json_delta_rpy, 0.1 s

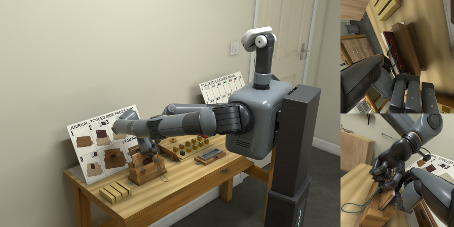R 602 -2 115, -12 38 -92, 50 82 27, 0, tips 17 37 107, 24 51 109, 6 44 69, -13 40 61. L 559 1 126, -27 -77 -57, 53 -62 58, 0, tips 17 -40 107, 24 -51 109, 6 -44 68, -13 -42 60. Base. Camera -459 1385 1058, 51 -76 -39, -83 -56 1

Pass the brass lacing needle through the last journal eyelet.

{"right": {"index": {"index_x": 0.0, "index_y": -1.1, "index_z": -0.9}, "middle": {"middle_x": 0.0, "middle_y": 0.0, "middle_z": -1.0}, "ring": {"ring_x": 0.0, "ring_y": 0.0, "ring_z": -1.2}}, "left": {"thumb": {"thumb_x": 0.0, "thumb_y": 5.0, "thumb_z": 0.0}, "index": {"index_x": 1.0, "index_y": -5.0, "index_z": 0.0}, "middle": {"middle_x": 0.0, "middle_y": 0.0, "middle_z": 3.0}, "ring": {"ring_x": 0.0, "ring_y": 0.0, "ring_z": 2.2}}}
